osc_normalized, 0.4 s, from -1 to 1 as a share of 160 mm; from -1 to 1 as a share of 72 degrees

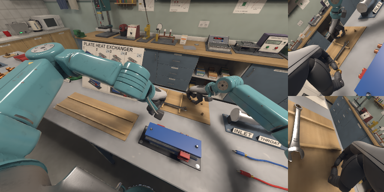R 657 -85 5, 0 0 -100, 70 72 0, 2, tips 17 34 106, 18 57 108, 6 44 69. L 425 78 112, -1 0 -100, -95 33 1, 2, tips 18 -34 107, 18 -57 108, 6 -44 67. Base. Head 22 44. Camera 172 31 439, 67 27 -69, 38 -93 0

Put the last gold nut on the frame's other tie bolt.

[-0.001, 0.000, 0.048, 0.000, 0.000, 0.000, 1.00, 0.000, 0.000, 0.000, 0.000, 0.000, 0.000, 0.001, 0.000, -0.021, 0.000, 0.000, 0.000, 0.000, 0.000, 0.000, 1.00, 0.000, 0.000, 0.000, 0.000, 0.000, 0.000, 0.000, 0.000, 0.000, 0.000, 0.000, 0.000, 0.000, 0.000]
